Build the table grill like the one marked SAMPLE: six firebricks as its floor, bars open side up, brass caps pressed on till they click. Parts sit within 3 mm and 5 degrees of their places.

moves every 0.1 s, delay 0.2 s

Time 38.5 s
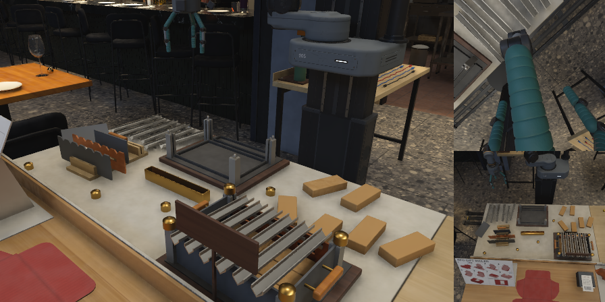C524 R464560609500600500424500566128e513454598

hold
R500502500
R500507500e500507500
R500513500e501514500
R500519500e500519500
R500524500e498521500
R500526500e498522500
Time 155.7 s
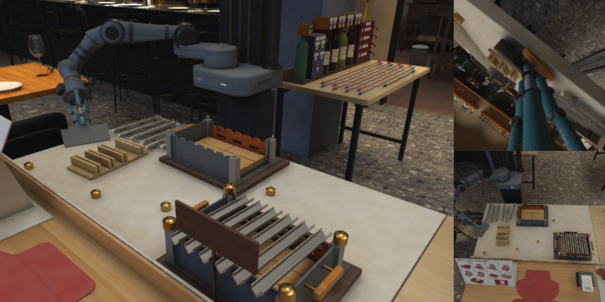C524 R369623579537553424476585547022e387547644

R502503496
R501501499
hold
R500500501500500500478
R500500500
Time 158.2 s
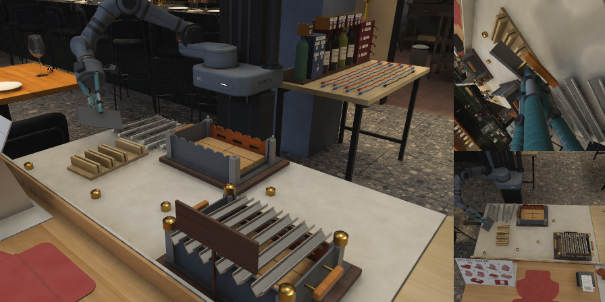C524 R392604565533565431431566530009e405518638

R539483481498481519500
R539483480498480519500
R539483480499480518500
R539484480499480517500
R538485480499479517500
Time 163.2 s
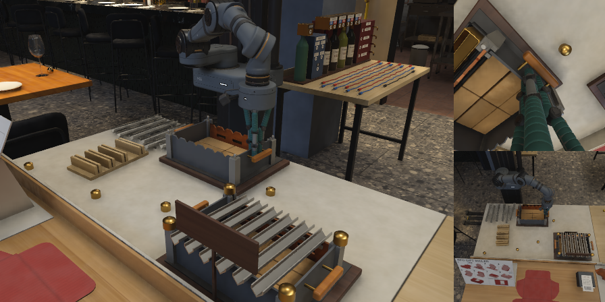C524 R522612500500600501576500435009e497524551

hold
R500501500500500500510
hold
hold
hold
hold
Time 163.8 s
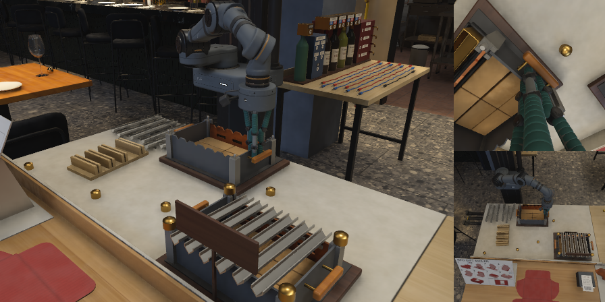C524 R522612500501600501576500435018e497525551

hold
R500492500
R499483501500501500500
R496476504500505500500
R492474510501510501526
R486477516501518501500e488485515
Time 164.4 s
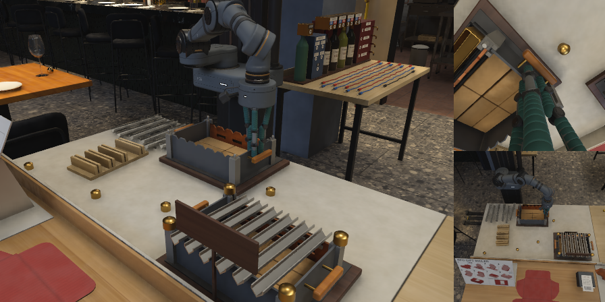C524 R522608500501600501576500435019e496523552

R480482521500525501500e483486520
R479488523500527500500
R480492523501527500500
R480494523501527500500
R479495523501527500500
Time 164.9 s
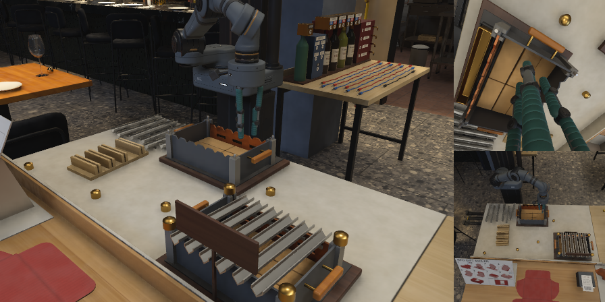C524 R514598509501600500548500412040e489514562

R479496523501527500500
R480497523501527500500
R480498523501526501500
R479499523501526501500
R479500522500527500500e486495523
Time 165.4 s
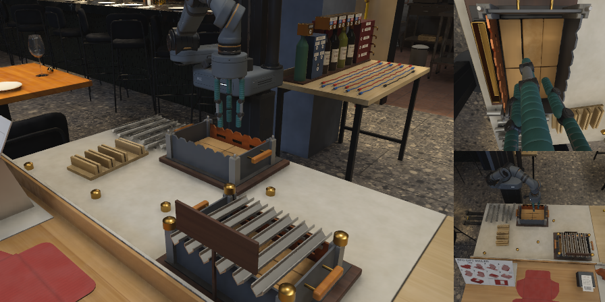C524 R502595521501600500498500400045e479507574

R480500523500527500500e487495523
R480500524501527500500e488494521
R480501522501527500500e488493521
R479502522500527500500e489494521
R479503523500527500500
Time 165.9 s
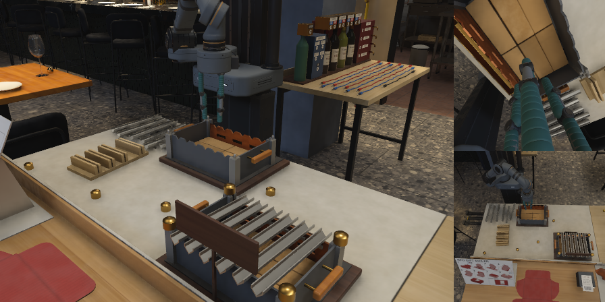C524 R491595534500600500448500414045e472503587

R479502523500527500500
R480503523501526500500
R480504523501526500500
R479505523500527500500
R479506523500527500500
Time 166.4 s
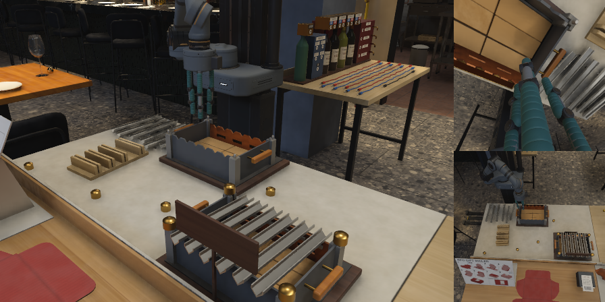C524 R479596546500600500413500451045e466500599

R480507523500527500500
R480508522500527500500
R479509522500527500500
R479510523500526500500
R480512523501526499500
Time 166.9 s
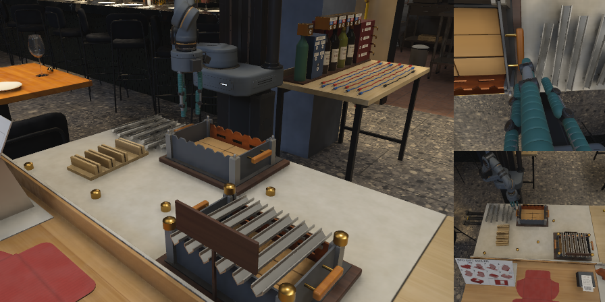C524 R468600559500600500400500502045e462497610

R480516523501527500500
R480520522500526500500
R483524519500522500500e493503503
R486525515500518500500e493505498
R492522509500511500500e496507496
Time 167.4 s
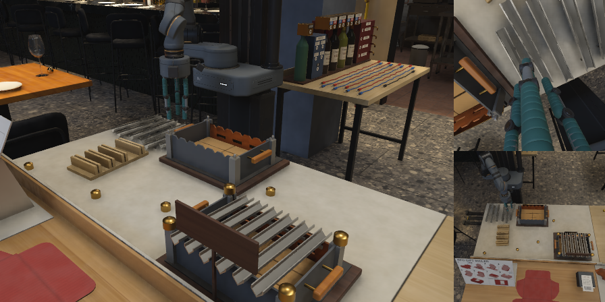C524 R456608571500600500414500550045e458498617

R497515504
R500507501
R500502500500500500500
hold
hold
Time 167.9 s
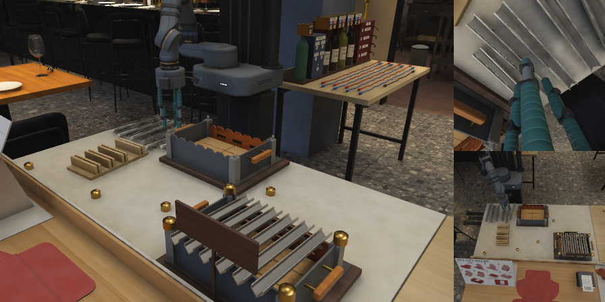C524 R452618575500600500424500565045e456501615

R500505500500500501500
R500511500
R500516500
R500516500
R500513500
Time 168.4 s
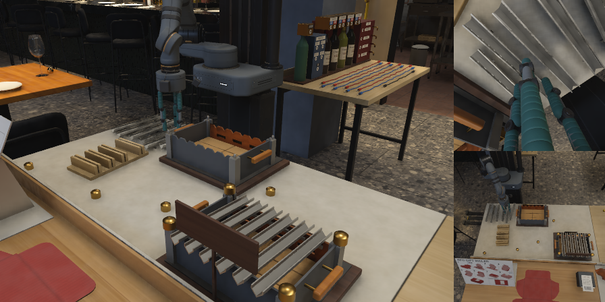C524 R452621576500600500424500565045e456502614

R500509500
R500505500
hold
hold
R500500500500500500482
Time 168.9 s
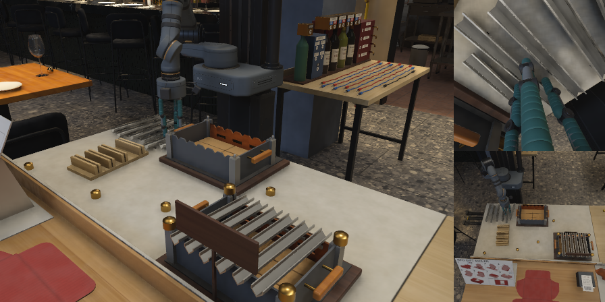C524 R452627576500600500424500565045e456506611

hold
hold
hold
hold
hold
hold
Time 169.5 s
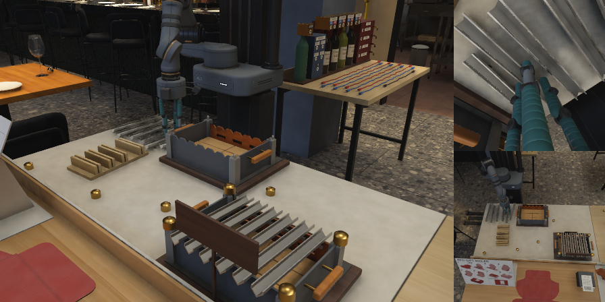C524 R452627576500600500424500565037e456506611

hold
hold
hold
R500493500
R501484499
R503471496
